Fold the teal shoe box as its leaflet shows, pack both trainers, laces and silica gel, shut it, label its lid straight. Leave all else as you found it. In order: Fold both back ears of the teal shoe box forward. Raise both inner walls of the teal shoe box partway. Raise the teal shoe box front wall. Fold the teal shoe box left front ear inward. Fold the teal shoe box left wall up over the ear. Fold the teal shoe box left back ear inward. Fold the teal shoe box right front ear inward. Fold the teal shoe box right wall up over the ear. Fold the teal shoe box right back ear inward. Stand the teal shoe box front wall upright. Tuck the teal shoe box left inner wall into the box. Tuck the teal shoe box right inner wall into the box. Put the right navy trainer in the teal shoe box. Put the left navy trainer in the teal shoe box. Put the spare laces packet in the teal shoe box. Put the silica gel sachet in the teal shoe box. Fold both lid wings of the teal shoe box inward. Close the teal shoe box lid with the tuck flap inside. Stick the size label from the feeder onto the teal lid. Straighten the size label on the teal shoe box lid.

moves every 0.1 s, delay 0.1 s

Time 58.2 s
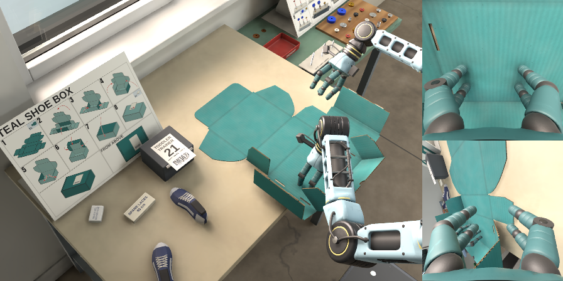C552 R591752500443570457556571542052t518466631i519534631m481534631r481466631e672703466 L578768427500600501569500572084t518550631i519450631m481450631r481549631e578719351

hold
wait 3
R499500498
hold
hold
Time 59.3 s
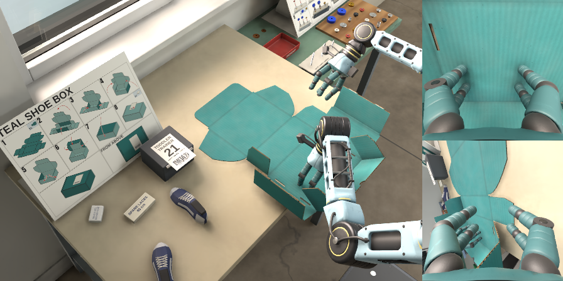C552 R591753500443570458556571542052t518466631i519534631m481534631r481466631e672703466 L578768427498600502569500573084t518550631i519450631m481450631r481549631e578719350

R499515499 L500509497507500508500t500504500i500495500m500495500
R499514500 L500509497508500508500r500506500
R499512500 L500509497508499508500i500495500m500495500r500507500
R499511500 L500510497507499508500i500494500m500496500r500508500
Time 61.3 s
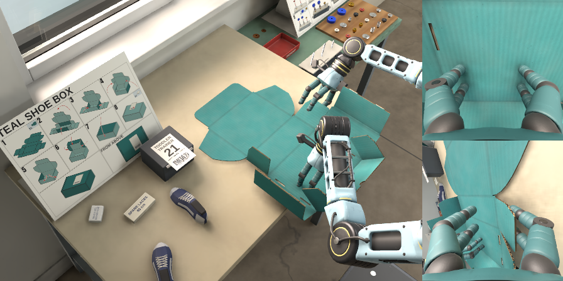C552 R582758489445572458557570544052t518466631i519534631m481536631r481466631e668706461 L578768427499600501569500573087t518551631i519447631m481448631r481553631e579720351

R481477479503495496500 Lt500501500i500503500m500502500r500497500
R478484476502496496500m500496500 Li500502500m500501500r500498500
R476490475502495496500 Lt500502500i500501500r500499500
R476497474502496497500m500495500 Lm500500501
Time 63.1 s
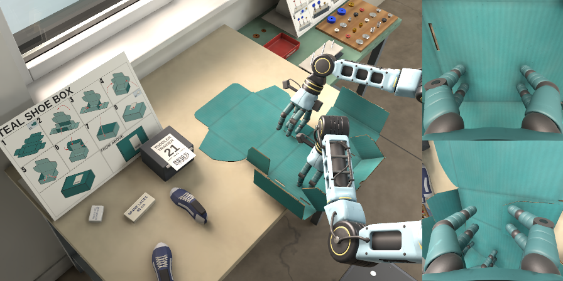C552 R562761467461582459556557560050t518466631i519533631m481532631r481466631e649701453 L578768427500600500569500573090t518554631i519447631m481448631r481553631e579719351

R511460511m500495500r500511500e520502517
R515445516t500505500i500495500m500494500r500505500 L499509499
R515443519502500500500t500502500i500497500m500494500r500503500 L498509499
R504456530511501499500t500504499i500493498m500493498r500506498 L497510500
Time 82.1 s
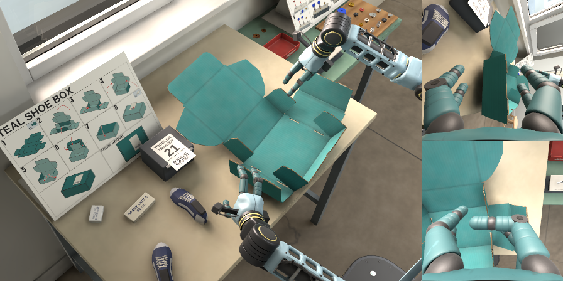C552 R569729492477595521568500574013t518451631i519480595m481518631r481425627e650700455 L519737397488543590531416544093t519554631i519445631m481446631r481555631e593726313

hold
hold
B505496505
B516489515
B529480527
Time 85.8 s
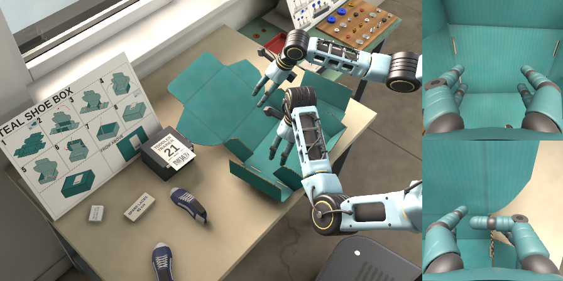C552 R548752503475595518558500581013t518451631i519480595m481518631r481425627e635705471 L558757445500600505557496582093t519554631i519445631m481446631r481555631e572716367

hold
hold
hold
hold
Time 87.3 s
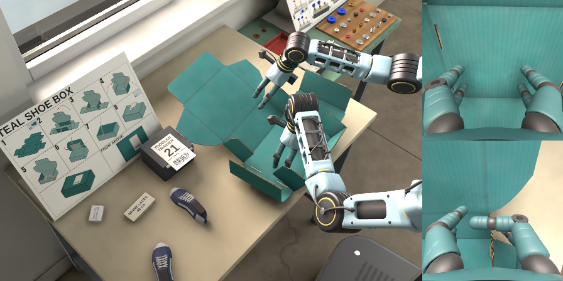C552 R548753502475595518558500581013t518451631i519480595m481518631r481425627e636706470 L561766444500600500558500581093t519554631i519445631m481446631r481555631e574716369

R504509497 L501512499
R506518496
R508519494 Li500501500
R510514492501500501500
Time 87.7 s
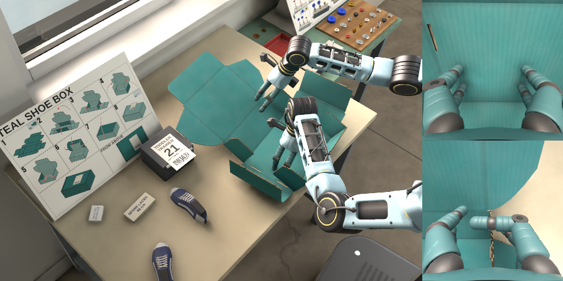C552 R550757501475595518559500581013t518451631i519480595m481518631r481425627e637707470 L561768444500600500559500581094t519554631i519444631m481445631r481555631e574716368

R512502490504500504500
R513495487506500507500e529522499 Lt499501501m500500501
R517490484508500511500e537525498 Li500502501
R520490480509500513500e543525495
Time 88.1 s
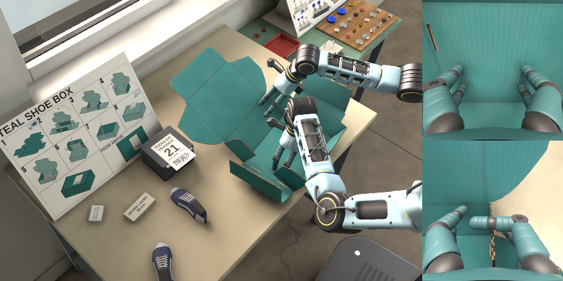C552 R554758497469592523559500581013t518451631i519480595m481518631r481425627e644713469 L561768444500600500559500581094t519554631i519444631m481445631r481555631e574716369

R523492477510500514500e546524492
R523496476510500514500
R524501477510500514500i500499501
R525506478510500514500
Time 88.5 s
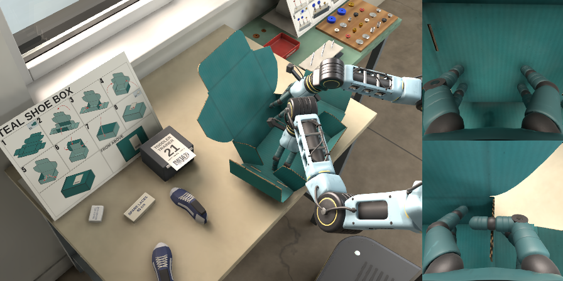C552 R561754490454582533559500581013t518451631i519480595m481518631r481425627e660721467 L561768444500600500559500581094t519554631i519445631m481445631r481555631e574716368

R524509481509500512500 Li500502501
R520510484508500510500i500500501
R512508490505500506500i500501501 Li500503500
R506505495i500502501
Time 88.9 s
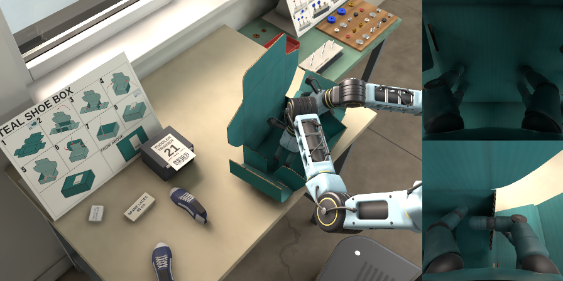C552 R569757484443571541559500581012t518451631i519479595m481518631r481425627e675726462 L561768444500600500559500581094t519554631i519445631m481445631r481555631e574716369

Ri500503501 Lt500501499m500501501
hold
hold
Ri500501501 Lt500501500
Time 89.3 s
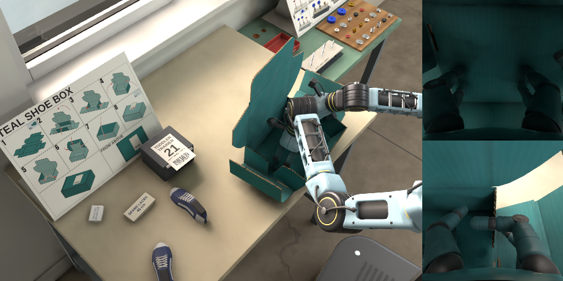C552 R570757483442569542559500581014t518451631i519481595m481518631r481425627e678726461 L561768444500600500559500581093t519555631i519446631m481445631r481555631e574716369

Ri500500501
Ri500498501 L501502498
Ri500497502 L501491498i500501501
Ri500497502 L506476496504499500500
Ri500498504 L513460492509498501500i500499500
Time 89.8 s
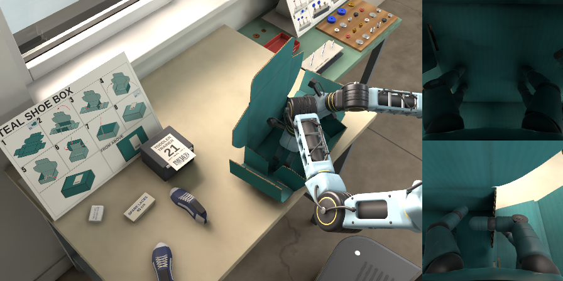C552 R570757483442570542559500581012t518451631i519480594m481518631r481425627e678727461 L561767444500600499559500581093t519556631i519447631m481446632r481555631e574716369

Ri500501505 L521452488514497501500t500499500m500500499
Ri500504506 L526449486518497501500m500499499
Ri500507505 L530450484519497500500e506512468
Ri500507502 L534454482519497499500e509511469
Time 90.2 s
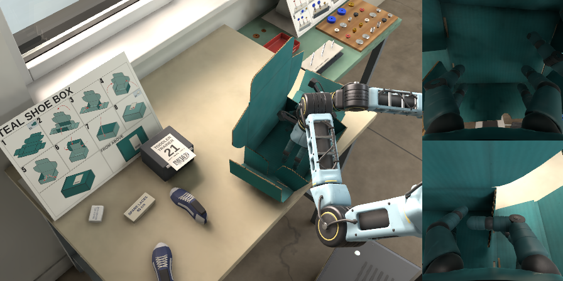C552 R570757483442569542559500581010t518451631i519478596m481518631r481425627e678726461 L567752441498599515556489582093t519555631i519446631m481446631r481555631e575720360

Ri500507501 L539464480516496496500e514511471
Ri500505500 L546478478512494493500e521512472
Ri500502500 L549495477508493490500
Ri500498501 L550512479506492487500
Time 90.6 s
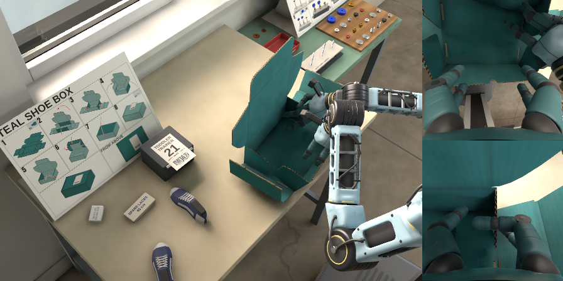C552 R570757483442570542559500581017t518451631i519484595m481518631r481425627e678726461 L580739435500594535552470580093t519555631i519446631m481445631r481555631e579724349

Ri500493499 L545528484507491485500e543511460
L538541490508490485500e558509459
Ri500493499 L528549497509490487500e568505462
Ri500494500 L519555503511490488500e563499469
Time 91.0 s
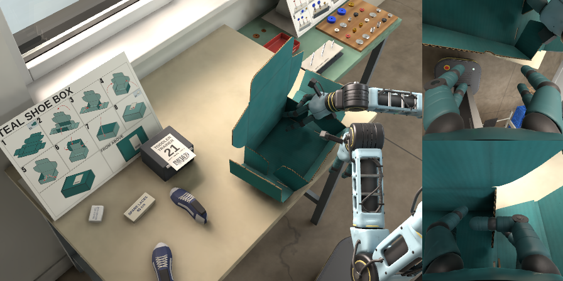C552 R570757483442570542559500581012t518451631i519480594m481518631r481425627e678726461 L596746429511589544537455582093t519555631i519446631m481445631r481555631e594728336

Ri500497502 L512547504509492492500
Ri500502504 L505529502506495496500
Ri500507505
Ri500507501
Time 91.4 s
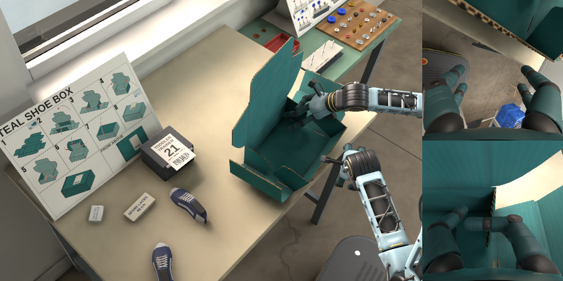C552 R570757483442570542559500581007t518451631i519475594m481518631r481425627e678726461 L602762431516583554523444579093t519555631i519446631m481445631r481555631e611728327

Ri500507501
Ri500507500
Ri500506503 L501500500
Ri500504506
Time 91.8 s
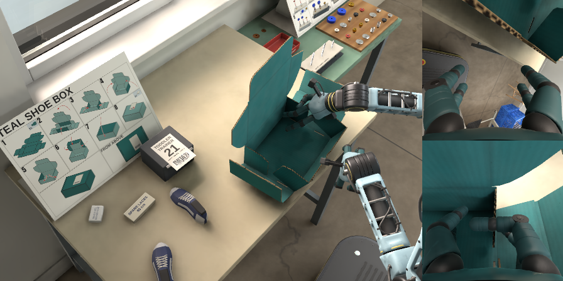C552 R570757483442570542559500581013t518451631i519481593m481518631r481425627e678726461 L602763431516582555523443579093t519555631i519446631m481445631r481555631e611728327

Ri500500506
Ri500495501
Ri500493499 L497499504t500494500i500505500m500510500r500490500
Ri500493499 L490497512
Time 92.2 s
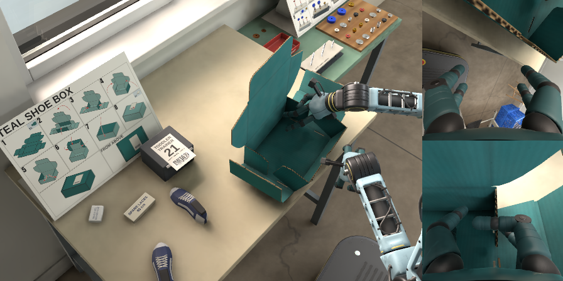C552 R570757483442569542559500581015t518451631i519483595m481518631r481425627e678726461 L602763431515582555523443579093t519555631i519446631m481445631r481555631e611728327

Ri500493499 L484494517t500494500i500505500m500505500r500496500
Ri500497502 L482492518t500494500i500505500m500504500r500496500
Ri500502504 L482491515i500505500
Ri500507506 L482492513i500503500m500504500
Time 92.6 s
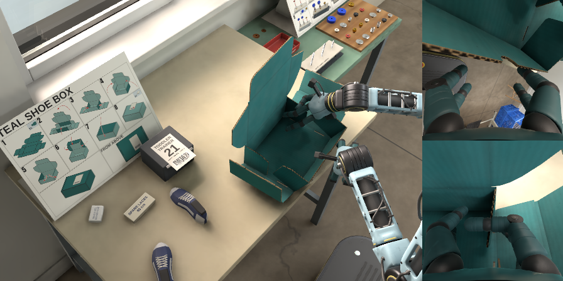C552 R570757483442570542559500581007t518451631i519475593m481518631r481425627e678726461 L597761436516582555523443579081t519548631i519451631m481453631r481547631e608729333

R500501500501500502500i500507502 L485494511t500492500i500512500m500513500r500488500
R499501501504500505500i500507501e506500500 L490496507t500500501i500502500m500501500r500499500
R498501502507500509500i500507501 Lt500502500
R498501502508500511500i500507503
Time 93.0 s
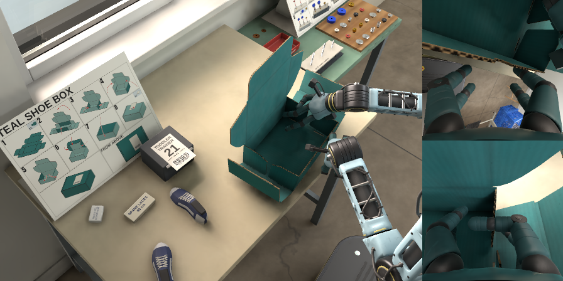C552 R570757483440568543559500581012t518451631i519480594m481518631r481425627e679726461 L592759440516582555523443579066t518541631i519459631m481461631r481540632e605730338

R498501502509500512500i500504505 L500500500t500503500
R497501502509500512500i500500506 L500500500t500503500
R497501502509500512500i500495501
R497502502508500511500i500493499e507502491
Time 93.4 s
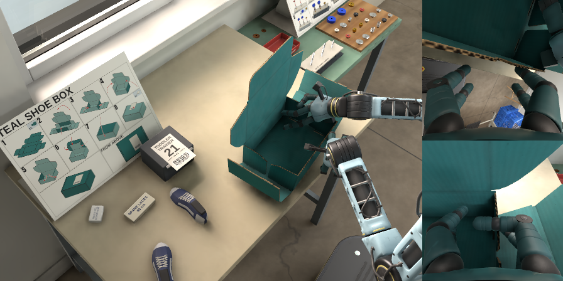C552 R569756485432554549559500581017t518451631i519485595m481518631r481425627e682727458 L591759440515582555523443579073t518545631i519456631m481456631r481544631e605730339

R498503502507500509500i500493499
R499503501505500506500i500493499
Ri500497502
Ri500502505 L500500500t501499500
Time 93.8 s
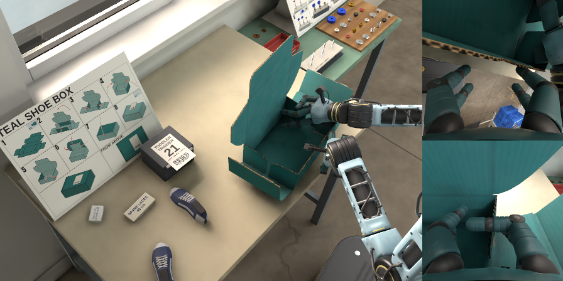C552 R567756485427543553559500581010t518451631i519477593m481518631r481425627e684728455 L591759440515582555523443579074t518546631i519456631m481456631r481544631e605730339

Ri500507507
Ri500507503
Ri500507501 Lt500499500
Ri500507501
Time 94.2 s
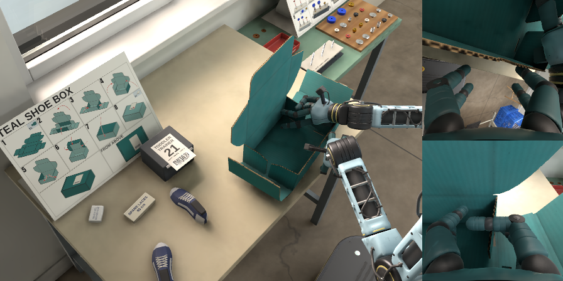C552 R567756485427542554559500580010t518451631i519478594m481518631r481425627e684728455 L591759440516582555523443579074t519545631i519456631m481456631r481544631e605730339

Ri500507503 Lt500499500
Ri500505505
Ri500502507 Lt500499500
Ri500496503
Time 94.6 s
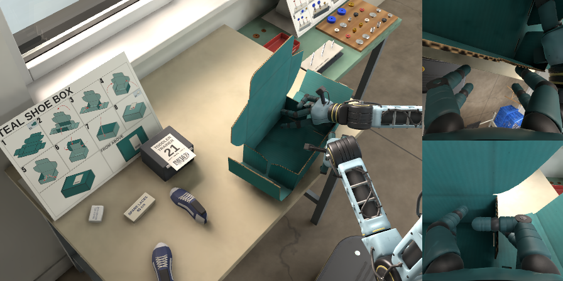C552 R567756485427542554559499580017t518451631i519484594m481518631r481425627e684728455 L591759440515582555523443579073t519545631i519456631m481456631r481544631e605730339

Ri500493499 L500500501
Ri500493499
Ri500493499
Ri500496502
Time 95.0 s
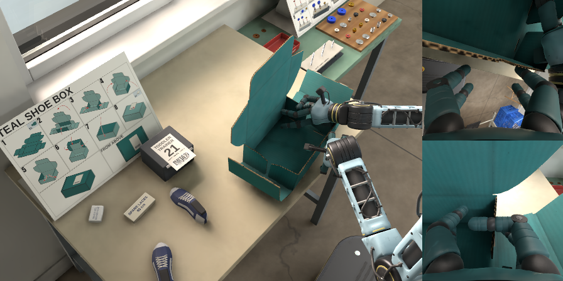C552 R567756485427542554559499580011t518451631i519479593m481518631r481425627e684728455 L591759440515582555523443579072t519544631i519456631m481456631r481544631e605730339

Ri500500504m500499500
Ri500506506
Ri500507503
hold
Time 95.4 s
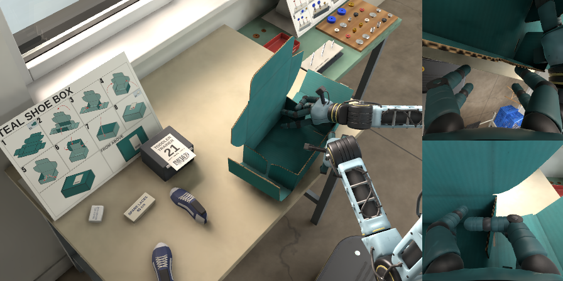C552 R567756485427542554559499580008t518451631i519476594m481518631r481425627e684728455 L591759440515582555523443579072t519544631i519456631m481456631r481544631e605730339

hold
hold
hold
hold
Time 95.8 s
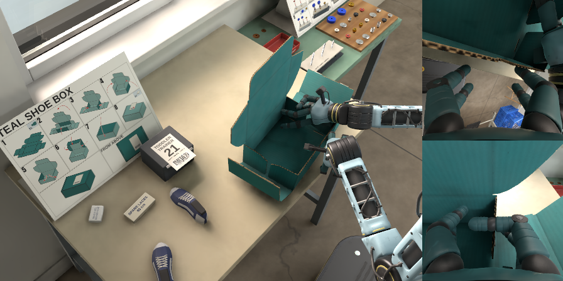C552 R567756485427542554559499581013t518451631i519480593m481517631r481425627e684728455 L591759440515582555523443579072t519544631i519456631m481456631r481544631e605730339

L501495486500500499500
L501490472500500498500e500497473
L492485458500501497500
L480481453500502496500
L470478453501503496500
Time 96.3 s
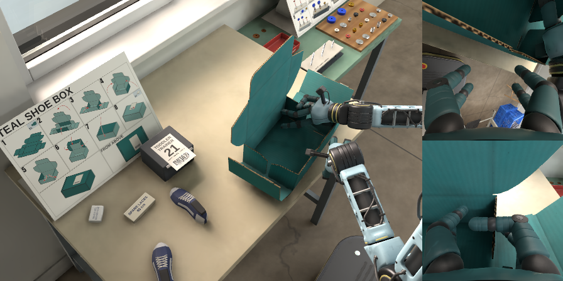C552 R568756485427542554559500581013t518451631i519480593m481517631r481425627e684728455 L591756432517582555522442579072t519544631i519456631m481456631r481544631e605729331

L465477454501502496500
L462477457501502497500
L459477459502501497500
L455478462503500498500
